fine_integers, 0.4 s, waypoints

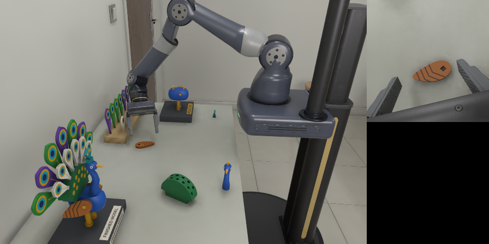R 543 60 817, -21 60 -77, 94 33 0, 92. Base. Camera 297 1065 1392, 8 -88 -46, -100 -9 0
54302,6046,81656,-14624,-20566,-5282,9185,0,0,0

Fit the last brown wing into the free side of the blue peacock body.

53926,7743,77637,-14729,-20562,-5350,9185,18,12,-4
